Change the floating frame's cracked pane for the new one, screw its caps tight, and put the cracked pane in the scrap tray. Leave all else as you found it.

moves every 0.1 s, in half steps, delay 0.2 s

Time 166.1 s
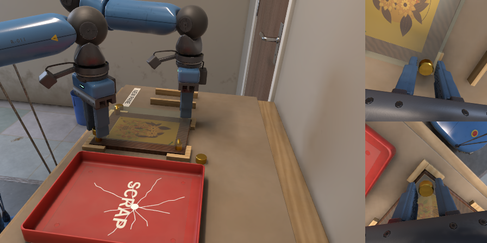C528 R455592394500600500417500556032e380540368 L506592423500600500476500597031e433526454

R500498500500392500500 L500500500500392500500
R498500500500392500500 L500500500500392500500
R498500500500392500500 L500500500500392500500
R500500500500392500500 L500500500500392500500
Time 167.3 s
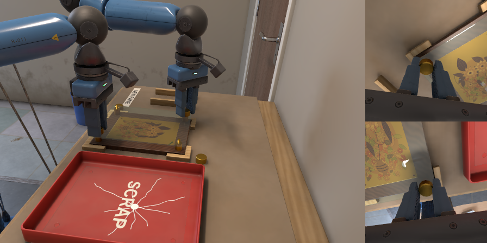C528 R455592394500600500485500401024e380540368 L506592423500600500422500437023e433526454

hold
L500500500500500500490
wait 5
L500502500
hold
hold
R500500500500526500500 L500502500500528500500
R500500500500556500500 L500502500500556500500
R500500500500578500500 L500502500500578500500
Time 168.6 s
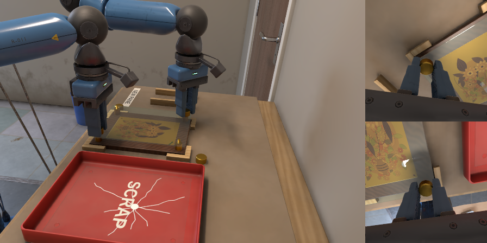C528 R455592394500600500477500403023e380540368 L506592423500600500417500444023e433526454

R500500500500592500500 L500502500500592500500
R500500500500598500500 L500502500500598500500
R500500500500598500500 L500502498500600500500
R500500500500598500500 L500502498500600500500
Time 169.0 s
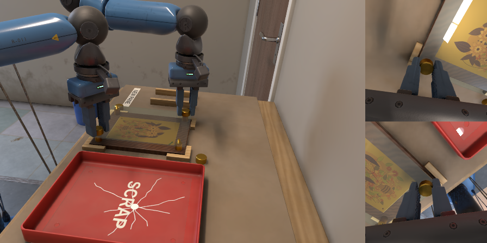C528 R455592394500600500422500438023e380540368 L506592423500600500400500506023e433526454

R500500500500598500500 L500502500500600500500
R500500500500598500500 L500502500500600500500
R500500500500598500500 L500502500500600500500
R500500500500598500500 L500502500500600500500
